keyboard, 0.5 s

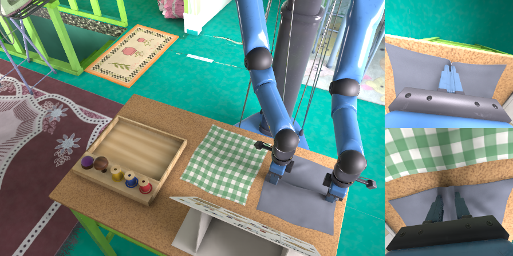R 267 1042 621, 0 100 0, 45 0 89, 30. L 446 1042 532, 0 100 0, -45 0 -89, 2. Base. Camera 1056, -3 77 64, 100 4 0

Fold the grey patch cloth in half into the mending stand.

R> d1 x19 L> x2
